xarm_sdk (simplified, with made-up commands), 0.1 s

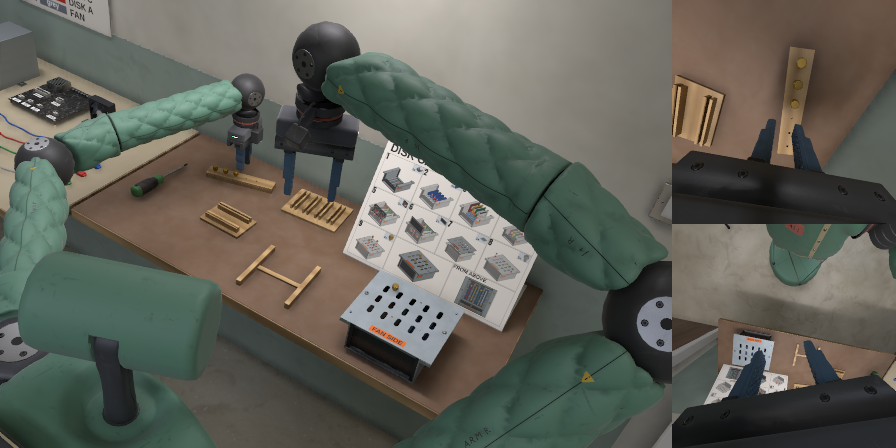R 430 -1 482, 0 -1 -100, -47 88 0, 54. L 897 501 76, -1 0 -100, 97 23 -1, 24. Base. Camera -243 -411 1034, 70 37 -61, 55 -82 13
right.set_servo_cartesian([429.9, -1.1, 482.3, -179.7, -0.2, -151.9])
right.set_gripper_position(419)
left.set_servo_cartesian([896.8, 501.0, 75.8, -179.6, -0.1, 103.0])
left.set_gripper_position(185)
base.move(0.0, 0.0, 0.0)

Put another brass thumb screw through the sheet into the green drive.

right.set_servo_cartesian([430.0, -1.3, 482.2, -179.8, -0.2, -151.9])
left.set_servo_cartesian([902.5, 522.3, 65.5, -180.0, -0.1, 108.9])
